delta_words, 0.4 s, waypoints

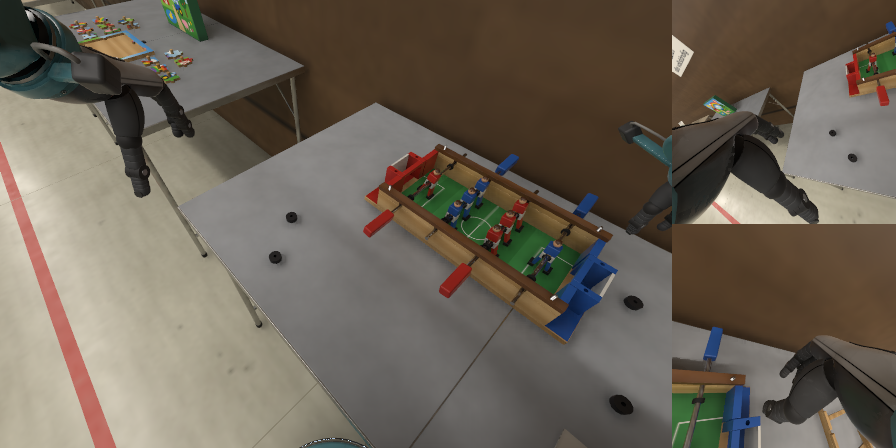R 527 392 316, 0 100 1, 99 0 13, 26, tips 15 18 124, 15 73 125, 6 43 73. L -214 237 305, 0 100 -3, -8 -3 -100, 96, tips 15 12 123, 21 -106 124, 4 -106 125. Base. Camera 556, 0 77 63, 100 0 0

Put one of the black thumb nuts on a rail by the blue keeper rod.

R right 42 down 64 near 62 tipnear 1 cw 12 open 2t500500500i500503500m500500501 L right 0 tipaway 0 B500500500
